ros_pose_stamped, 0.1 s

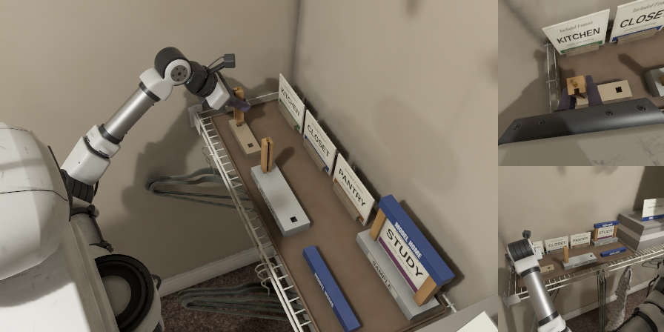R 674 395 1133, 71 -8 -70, -11 -99 0, 20. Base. Camera 297 -309 1833, 32 56 -76, 87 -49 0
pose: {position: {x: 0.6738, y: 0.3952, z: 1.1330}, orientation: {x: 0.921, y: -0.053, z: 0.384, w: 0.021}}
gripper: {position: 0.0196}
base: {forward: 0.0000, left: 0.0000, turn_left: 0.000}

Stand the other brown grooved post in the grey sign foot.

pose: {position: {x: 0.6666, y: 0.3824, z: 1.1504}, orientation: {x: 0.920, y: -0.071, z: 0.384, w: 0.028}}
gripper: {position: 0.0008}
base: {forward: -0.0001, left: 0.0000, turn_left: 0.000}
